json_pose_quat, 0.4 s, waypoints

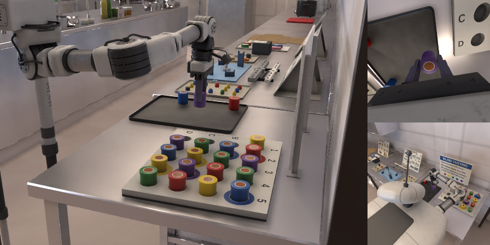R 664 245 108, -1 0 -100, 2 -100 0, 42. Base. Camera 1018 -999 487, -29 89 -34, 95 32 2
{"arm": {"position": [0.664, 0.245, 0.108], "rotation": [0.001, -1.000, -0.012, 0.005], "gripper": 0.042}, "base": [0.000, 0.000, 0.000]}

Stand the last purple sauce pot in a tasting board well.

{"arm": {"position": [0.762, 0.138, 0.107], "rotation": [-0.001, -1.000, -0.012, 0.004], "gripper": 0.032}}
